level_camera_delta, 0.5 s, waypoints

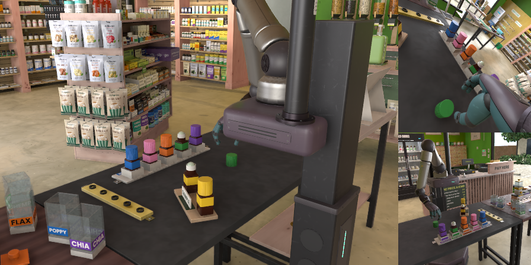R 112 492 1426, 0 100 2, -98 0 20, 55, tips 15 12 124, 24 82 125, 6 82 126, -10 40 66, -22 40 59. Base. Camera 582, 0 30 95, 100 0 0

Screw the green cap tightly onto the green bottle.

R519525482499466500499t500500500i500500500m500500500r500500500l501500500 B500500500
